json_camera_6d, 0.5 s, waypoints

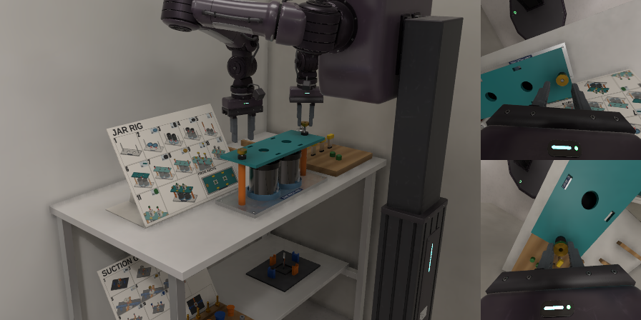R 220 -128 1790, 0 94 33, -100 -1 4, 27. L 7 -68 1549, 1 94 34, -89 16 -42, 42. Base. Camera 653, 0 -94 -33
{"right": {"position": [0.220, -0.128, 1.790], "rotation": [-0.039, 0.329, -0.944, -0.999, -0.015, 0.036], "gripper": 0.027}, "left": {"position": [0.007, -0.068, 1.549], "rotation": [0.453, 0.296, -0.841, -0.892, 0.160, -0.424], "gripper": 0.042}, "base": [0.000, 0.000, 0.000]}

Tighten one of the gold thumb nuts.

{"right": {"position": [0.220, -0.122, 1.792], "rotation": [-0.039, 0.329, -0.944, -0.999, -0.015, 0.036], "gripper": 0.012}, "left": {"position": [0.007, -0.068, 1.549], "rotation": [0.453, 0.296, -0.841, -0.892, 0.159, -0.424], "gripper": 0.042}, "base": [0.000, 0.000, 0.000]}
